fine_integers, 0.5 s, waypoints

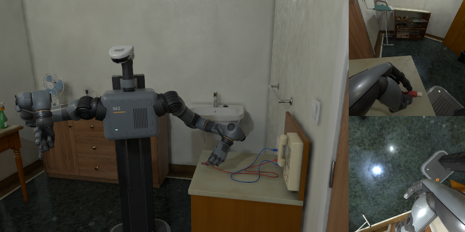R 396 -359 274, 89 12 -45, -45 1 -89, 41, tips 17 7 124, 27 85 125, 6 44 75, -13 40 67. L 206 387 51, -37 -51 -78, -92 32 22, 0, tips 15 -36 122, 24 -57 124, 6 -45 64, -13 -42 56. Base. Camera 1468 11 661, -95 15 -26, 16 99 -3
39564,-35860,27353,-15675,14656,-8400,4070,1660,747,12387,2706,8525,12493,560,4410,7496,-1311,4034,6680,20626,38688,5130,15164,-19589,2544,0,1530,-3575,12202,2439,-5667,12371,560,-4478,6398,-1349,-4205,5630,0,0,0

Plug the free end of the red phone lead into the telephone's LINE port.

39616,-35870,27323,-15678,14662,-8393,4059,1673,822,12387,2732,8452,12495,560,4411,7507,-1323,3979,6715,24213,43033,8689,13115,-25105,-1641,0,1985,-5038,11699,2340,-4083,11668,560,-4428,6432,-1330,-4169,5698,-1,0,-2
